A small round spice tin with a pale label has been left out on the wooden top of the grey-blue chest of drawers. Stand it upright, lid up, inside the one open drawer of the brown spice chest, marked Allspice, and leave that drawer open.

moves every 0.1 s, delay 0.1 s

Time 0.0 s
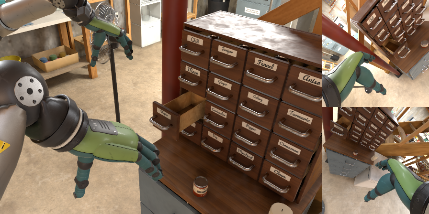C534 R486588329500600500588499547096t515488623i521606624m504606625r487607622l472604602e442580245 L467589449501600500412501453096t515512623i521394624m504394625r487393622l472396602e370574465

hold
Lm500502500
Li498500500m500519499r500511501l500502501
Li496500500m500544485r500542494l502524507
Li495500500m501556462r502564467l506554496
Li496500500m502543456r503553448l507562468
Lm502519467r502525453l504540454
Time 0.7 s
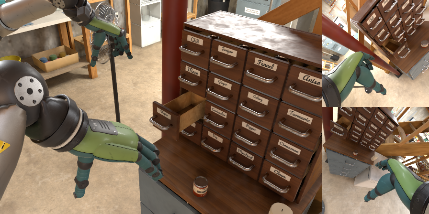C534 R486588329500600500588499547096t515488623i521606624m504606625r487607622l472604602e442580245 L467589449501600500412501453077t515512623i517395624m505446601r488448605l476435606e370574465

Lr501504475
Lm501501493l501500485
Lt500498501i500502501m500500496r500500498l501500497
L499509499500501498500r500500498l501500496
L497523497499502496500t500499500i500503501
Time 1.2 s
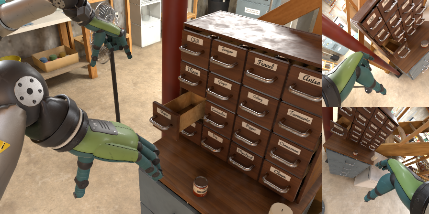C534 R486588329500600500588499547096t515488623i521606624m504606625r487607622l472604602e442580245 L467591448502600500412502453070t515511623i515396624m506456575r490460567l479461562e370576466

L495537495498503494500t500497501
L495545494498504493500
L496549492498504492500t500495502i500502501m500500499
L497551490498503492500t500491502i500507502m500500497r500499498l500500498
L498550488498503492500t500498500i500501500m500501500r500499500l500500499e505585496
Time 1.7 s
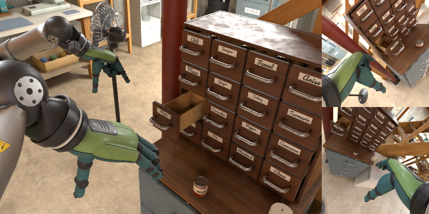C534 R486588329500600500588499547096t515488623i521606624m504606625r487607622l472604602e442580245 L465615445516599496410513459062t515505625i516401626m506456574r490460566l479461559e369612472

L499550487498503493500t500491502i500509502m500501499r500500499l500500499
L500550487498501494500t500502499i500497499m500500501r500500501l500500501
L503549485498500494500t500497501i499500500
L506548481498499495500t500487501i500510501m500500498r500500498l500500499
L509545478498498497500t500501499i500497499m500500501r500500501l501500500
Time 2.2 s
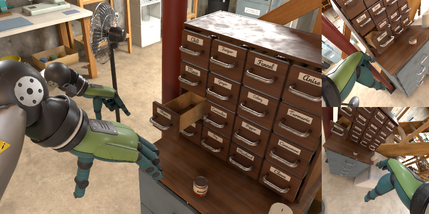C534 R486588329500600500588499547096t515488623i521606624m504606625r487607622l472604602e442580245 L467642436528596492411522460052t515499626i515408627m506456573r490460565l478461559e366646465

L514540474499495498500i500495498m500500501r500500501
L520536470499492500500t500508498i500493498
L524527470499490502500t500493501i500508501m500500499r500500499l500500499e543520485
L525517470499489504500t500500499i500500499m500501500r500501500l500500501e556535470
L527510468499488506500t500497500i500503500m500500499r500500499l500500501e562526467
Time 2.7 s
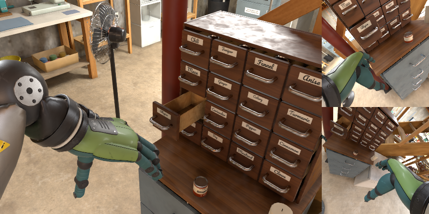C534 R485588329500600500588499547096t515488623i521606624m504606625r487607622l472604602e442580245 L476659423528596494417521448050t515498626i515409627m506456574r490460566l479461559e376652460

L531505468499487507500t500485500i500514500m500500498r500500498l500500499e567514465
L535501469499486508500t500500499i500501499m500499500r500499500l500499500e567508459
L539499470499485508500t500496500i500504500m500500499r500500499l500500499
L542497472498485507500t501491499i501508499m500500497r500499498l500500498
L545496474498485506500t500503499i500497499m500500501r500500501l500500501
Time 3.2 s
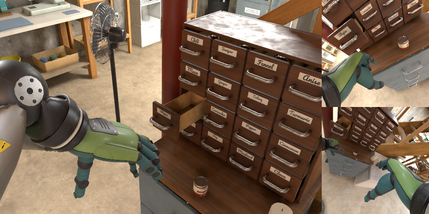C534 R486588329500600500588499547096t515488623i521606624m504606625r487607622l472604602e442580245 L497660405514599497434507425040t515491625i515416626m506456572r490460564l479461558e417660433

L547495478498485505500t500503499i500496499
L549494483499485503500t499508499
L549493488499486502500t500502500i500499500
L547493493499488502500
L544493496499490501500e527466469
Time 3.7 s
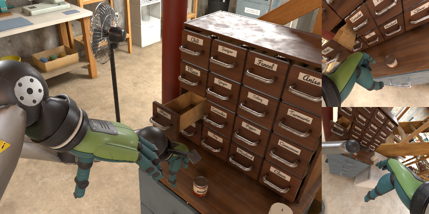C534 R486588329500600500588499547096t515488623i521606624m504606625r487607622l472604602e442580245 L523656396507600497456500410045t515494624i515413625m506456574r490460566l478461560e440647409

L535495499500492499500
L523496502500495499500
L512499502500497499500
L505500501
hold
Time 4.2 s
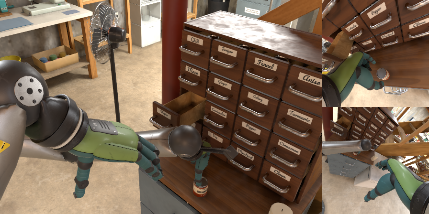C534 R486588329500600500588499547096t515488623i521606624m504606625r487607622l472604602e442580245 L535654396508600497465500406044t516494624i515413625m506456574r490460566l478461560e446637401

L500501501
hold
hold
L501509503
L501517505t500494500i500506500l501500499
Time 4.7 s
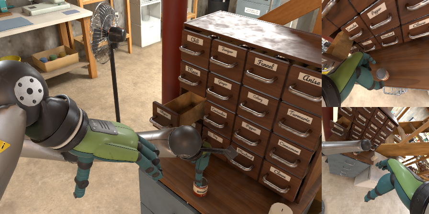C534 R485588329500600500588499547096t515488623i521606624m504606625r487607622l472604602e442580245 L535656396508600497465500406044t516494624i515413625m506456574r490460566l478461560e446638401

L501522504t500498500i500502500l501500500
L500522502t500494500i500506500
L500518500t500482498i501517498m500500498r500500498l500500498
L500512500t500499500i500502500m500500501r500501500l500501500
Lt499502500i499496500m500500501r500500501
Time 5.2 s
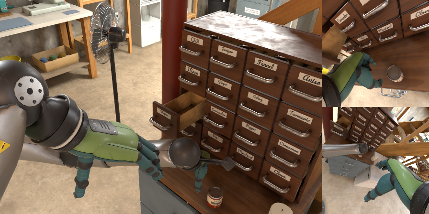C534 R486588329500600500588499547096t515488623i521606624m504606625r487607622l472604602e442580245 L535665397508600497465500406026t516482624i516426625m506456573r490460565l479461559e444642402

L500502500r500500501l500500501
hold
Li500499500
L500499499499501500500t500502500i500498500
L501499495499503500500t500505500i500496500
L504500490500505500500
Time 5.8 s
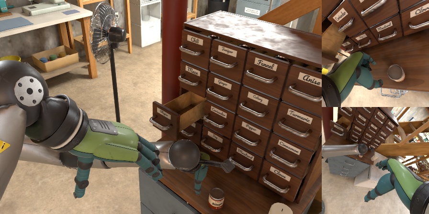C534 R486588329500600500588499547096t515488623i521606624m504606625r487607622l472604602e442580245 L535666397508600496464500407037t514489624i515417625m506456575r490460566l479461560e443643402

L509500484500507500500
L514499481500508500500
L517499482500506500500
L518500485500504500500t500498500i500502500
L515500490t501495500i501505500m500500499
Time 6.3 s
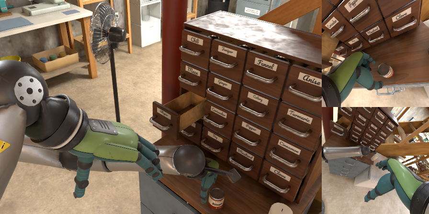C534 R486588329500600500588499547096t515488623i521606624m504606625r487607622l472604602e442580245 L541666389507600496454499411043t514493624i515414625m506456575r490460566l479461560e446639396

L510499494t500498500i500502500m500501500
L505499497t501494500i501505500m500500499
Lt500501500i500499500m500500501
hold
hold
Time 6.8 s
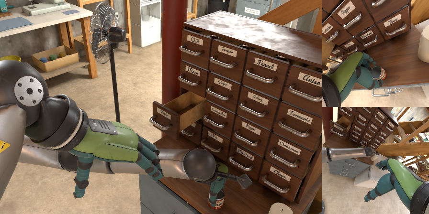C534 R486588329500600500588499547096t515488623i521606624m504606625r487607622l472604602e442580245 L545666386507600496452500412038t515490624i515417625m506456575r490460566l479461560e448634390

Lt500498500i500503500
Lt500491500i500510500m500500499
Lt500488500i500512500
Lt500489500i500512500
Lt500491500i500505500
Lt500499499i500504499
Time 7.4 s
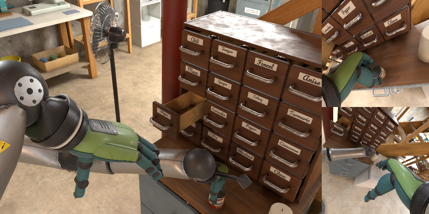C534 R486588329500600500588499547096t515488623i521606624m504606625r487607622l472604602e442580245 L545666386507600496452500412024t515481625i515427626m506456574r490460566l479461560e448634390

Lt501493498i501510498m500500498r500500498l500500498
Lt501486497i502517496m500500497r500500497
Lt501484497m500500497l501500497
Lt501482497i502517496m500500497r500500497
Li502517496m500500497r500500497l501499497
Lm500500497
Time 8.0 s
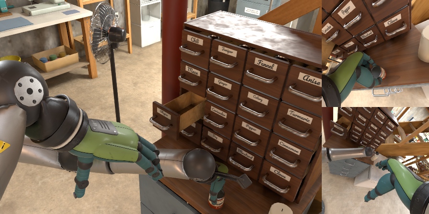C534 R486588329500600500588499547096t515488623i521606624m504606625r487607622l472604602e442580245 L545666386507600496452500412023t515481624i515429625m506456570r490460562l479461556e448634390

Lm500500497r500500497l500500498
L500498500m500500497r500500497l500500498
L498487504
L495474508500499500500m500500497r500499498l500499498
L492461513500497500500
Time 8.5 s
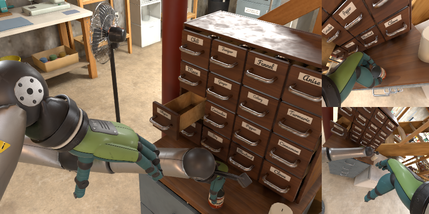C534 R486588329500600500588499547096t515488623i521606624m504606625r487607622l472604602e442580245 L545664387507600496452500412023t515480624i515429625m506456566r491460559l479460553e448634391

L490453517500495500500
L489450519500494500500t502482496m500499498r499499499l500499499e503478514
L488450520500493500500e503474513
L488450520500492501500
L488450521501491501500r500499499
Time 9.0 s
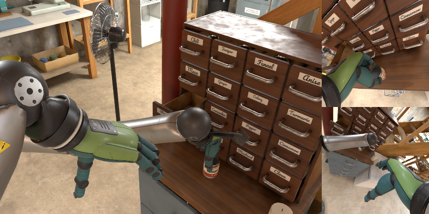C534 R486588329500600500588499547096t515488623i521606624m504606625r487607622l472604602e442580245 L539636397508600496462500407023t515480624i515428625m506455563r490458557l478458551e450621399

L487452522501490500500
L486455524500491500500
L487466522500493500500e496470521
L489478519500494500500e492465532
L490484520500494501500e490466530
